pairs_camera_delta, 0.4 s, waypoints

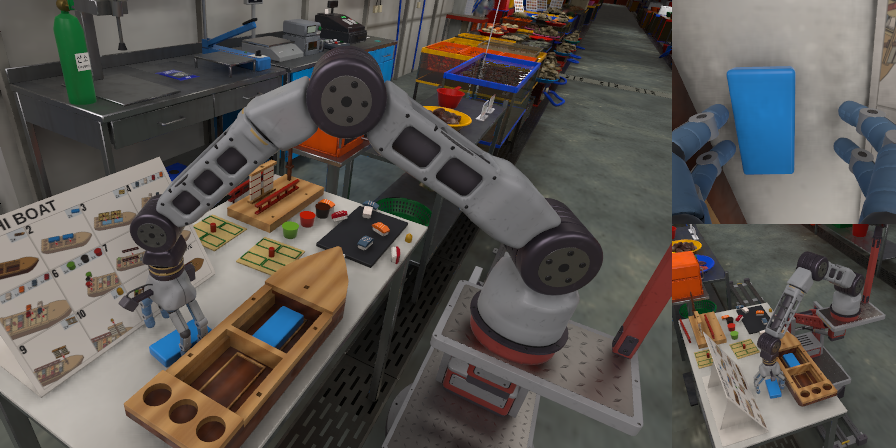R -316 210 866, -9 84 53, -80 -38 47, 94, tips 18 -55 146, 18 55 146, -18 55 146, -18 -55 146. Base. Camera 1507, 10 -85 -52

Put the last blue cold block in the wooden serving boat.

position x=+0 y=+3 z=+2 rotation rx=+0.1 ry=+0.1 rz=-0.2 grip=-2 thumb thumb_x=+0 thumb_y=+3 thumb_z=+0 index index_x=+0 index_y=-2 index_z=+0 middle middle_x=+0 middle_y=-2 middle_z=+0 ring ring_x=+0 ring_y=+2 ring_z=+0 | base forward=+0 left=+0 turn_left=+0.0
